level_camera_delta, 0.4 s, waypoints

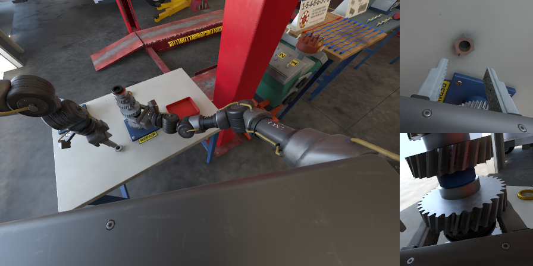R -324 491 404, -94 -1 34, 34 0 94, 63. L -392 527 267, 6 99 10, -62 -4 78, 50. Base. Camera 610, 0 87 50, 100 0 0

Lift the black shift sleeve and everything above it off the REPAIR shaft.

R500448501500500501490 L506480505527570503500 B500500500
